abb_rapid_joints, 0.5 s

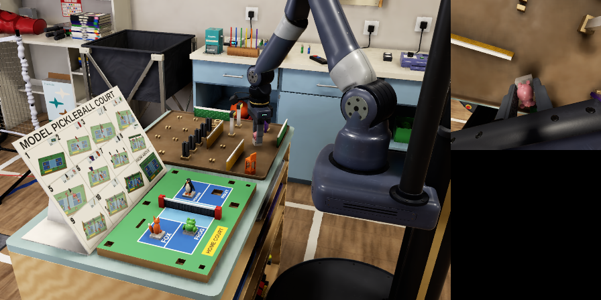R joints 30 42 105 0 33 -60, 391 -190 46, 0 0 -100, 52 -86 0, 27. Torso joints 441. Base. Camera 120 1118 656, 25 -86 -44, -96 -29 1
MoveAbsJ [29.7,41.9,104.7,-0.5,33.4,-60.3], vmax, fine, tool0;
g_MoveTo 26.7;
Set_torso [441.1];
Set_base [0.0,0.0,0.0];

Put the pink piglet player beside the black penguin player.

MoveAbsJ [21.0,30.9,108.0,-0.3,41.0,-27.7], vmax, fine, tool0;
g_MoveTo 0.6;
